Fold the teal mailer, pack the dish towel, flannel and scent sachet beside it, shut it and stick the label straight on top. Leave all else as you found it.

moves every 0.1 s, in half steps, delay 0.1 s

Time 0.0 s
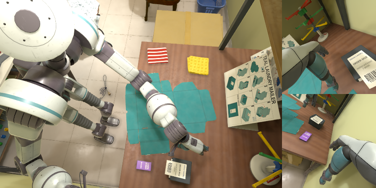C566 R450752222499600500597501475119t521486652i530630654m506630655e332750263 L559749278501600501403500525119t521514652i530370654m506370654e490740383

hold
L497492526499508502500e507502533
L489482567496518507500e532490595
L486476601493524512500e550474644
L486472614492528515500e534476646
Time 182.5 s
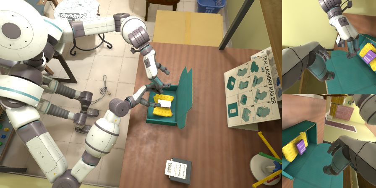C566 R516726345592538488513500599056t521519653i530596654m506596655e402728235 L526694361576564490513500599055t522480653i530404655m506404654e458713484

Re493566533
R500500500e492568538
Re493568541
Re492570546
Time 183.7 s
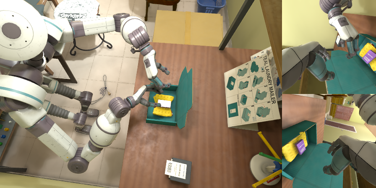C566 R517726345592538489512500599056t521519653i530596654m506596655e398770269 L526694361576564490513500599055t522480653i530404655m506404654e458712484

R500500500e498556590
Re497550594
Re499534571
hold
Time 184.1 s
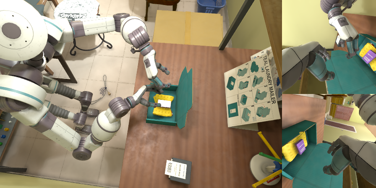C566 R516726345592538489512500599056t521519653i530596654m506596655e397779282 L526694361576564490512500599055t522480653i530404655m506404654e458713484

hold
hold
R500500500
hold
R510498499499502498500 L520488499504502499500
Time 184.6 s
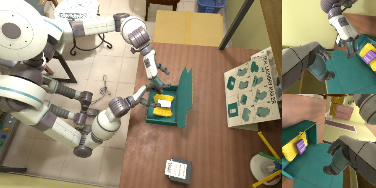C566 R517726345592538488513500599056t521519653i530596654m506596655e397780286 L526695361576564490513500599055t522480653i530404655m506404654e458713484

R526492495499504496500 L559468494508504498500
R539490491497504497500e524492512 L589450490510506499500
R547490489496506495500e527490513 L598448488511506501500
R545488492496506495500e526488512 L599446489512506499500
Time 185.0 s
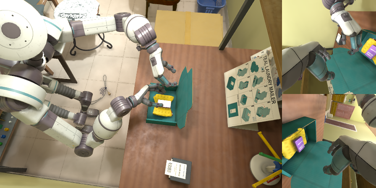C566 R522724344592535485515501599056t521519653i530596654m506596655e401779288 L538687360576565491516495599055t522480653i530404655m506404654e464704475

R544486494496506495500 L597446490512506499500
R548486493498504494500 L592456489510506497500
R558492492499504496500 L590480490510504497500
R572496489499504496500e537480513 L578516491508502498500e514480459
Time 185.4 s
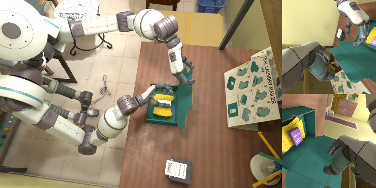C566 R532722342593532481519502598056t521519653i530596654m506596655e407775290 L558678358576565493520487597055t522480653i530404655m506404654e470693462

R580502488e539476514 L554558493e503512482
R570504491 L520574499
R545504496500500500500 L490562503
R520506499 L472536504
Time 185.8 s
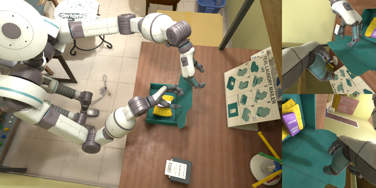C566 R547722340593531480521503598056t521519653i530596654m506596655e414771292 L567688357576565494521484597055t522480653i530404655m506404654e470697461

R504504499 L466522505
R498506499 L464522504
R499512498 L464532504
R502518499 L462542506
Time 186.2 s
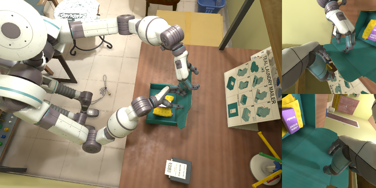C566 R548723340593530480520503598056t521519653i530596654m506596655e413771292 L560692357577564494520485597054t522480653i528406654m506404654e467702467

R504520499 L460550507i502497501
R502526499 L460560507i503496501
R500536500 L458564505i503496500
R494548500e472524504 L466564503i503497500
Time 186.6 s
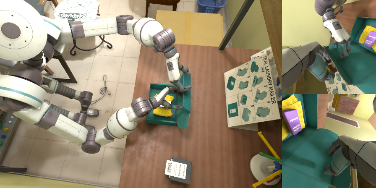C566 R548727340593531480521503598056t521519653i530596654m506596655e410774292 L551700359576565493520486597055t522480653i529404655m506404654e464708473

R486554495e463528500 L488566501
R468550490e452530492 L504556499i502498501
R446530486e445528482 L508534498
R429506474e442522470 L500496500
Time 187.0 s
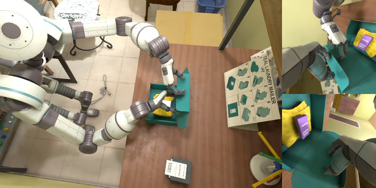C566 R543737339593531480521503598056t521519653i530596654m506596655e401779290 L549710359576564494521485597055t522480653i530404655m506404654e462713475

R421486455e444512455 L488458501
R430478441e450504445 L476428503
R445478430e459496441 L468416503
R465480433501496502500e471484440 L461426515498502501500i500500499e500464521
